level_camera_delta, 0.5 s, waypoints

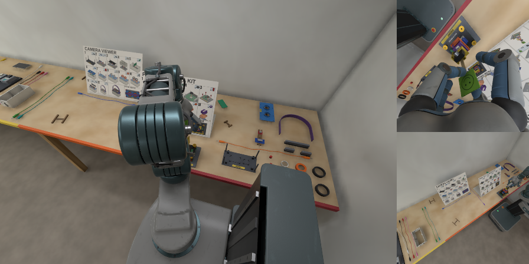R -65 545 480, 10 99 11, 24 -13 96, 0, tips 0 -2 153, 51 0 157, 0 13 158, -50 0 158. Base. Head -74 50. Camera 749, 0 77 64, 100 0 0

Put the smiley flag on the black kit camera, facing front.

R499503502507499499500t500510493i501500500m500486493r500500500 B500500500
